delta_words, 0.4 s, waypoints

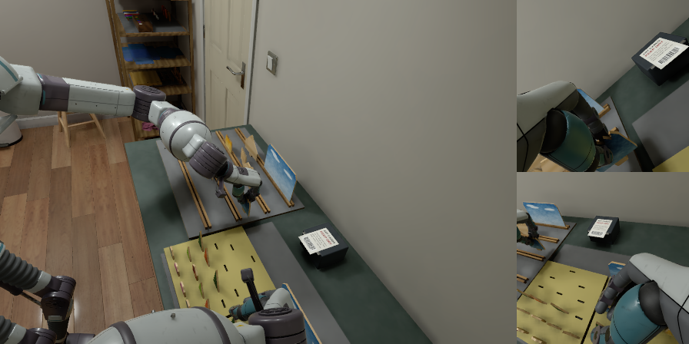R 30 652 344, -57 75 33, 77 34 53, 19, tips 21 38 153, 30 78 154, 6 78 154. L 25 740 780, 1 98 20, -90 10 -42, 0, tips 21 -48 153, 29 -68 155, 5 -69 154. Base. Camera 881, 6 62 78, 100 -9 0

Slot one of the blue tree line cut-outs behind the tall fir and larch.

R right 0 tipaway 0 close 1t500500501i500500500m500500501 L left 76 down 4 near 114 tipaway 0t502484494i500511496m500505498 B500500500
